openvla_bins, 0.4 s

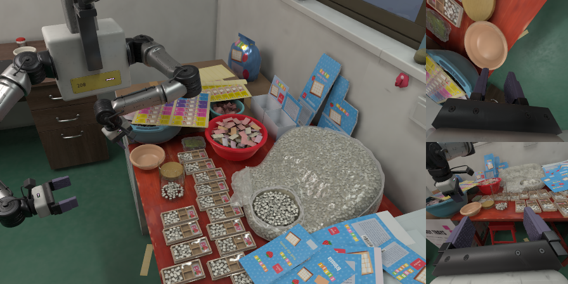R -464 161 1081, 86 -29 42, 51 55 -67, 94. L -348 -2 1334, 24 61 75, -73 62 -28, 32. Base. Camera 998, 4 -79 -62

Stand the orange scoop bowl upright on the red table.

128 128 128 128 128 128 255 128 115 117 128 128 128 217 128 128 128
